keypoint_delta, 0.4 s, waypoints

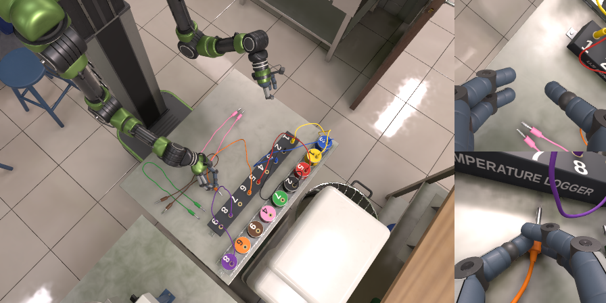R -44 1353 328, 53 58 -62, -53 -34 -77, 0, tips 0 -5 142, 12 0 143, -12 16 147. L 193 1186 684, 40 91 -11, -10 -7 -99, 29, tips 0 24 145, 12 -23 147, -12 -22 146. Base. Camera 1369, 1 94 33, 100 -1 0

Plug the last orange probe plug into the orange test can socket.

R496498502499502503500501503t500517490i500489494m500477490 L500500500500500495501501504t500501500i500500500m500500500 B500500500
